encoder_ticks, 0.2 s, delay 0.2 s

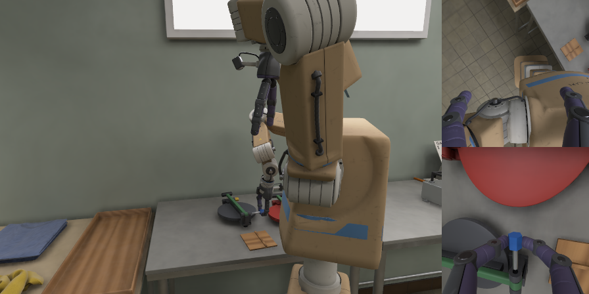R joints 105 29 -137 143 -69 -30 72, 261 -321 943, 19 -19 -96, -57 78 -27, 14, tips 0 -16 145, 0 14 146. L joints 2 147 53 110 81 115 47, 130 225 1406, 14 0 -99, 0 -100 0, 126, tips 0 75 146, 0 -74 147. Torso joints 593. Base. Camera 1 801 1473, 37 -91 -19, -93 -37 -3
3243,2380,488,3676,1266,1709,2862,14,0,-16,145,0,14,146,2076,3716,2649,3303,2972,3353,2582,126,0,75,146,0,-74,147,593,0,0,2048

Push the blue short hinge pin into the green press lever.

3236,2354,490,3665,1258,1710,2883,0,0,-7,142,0,1,141,2076,3716,2649,3303,2973,3353,2582,126,0,75,146,0,-74,147,593,0,0,2048
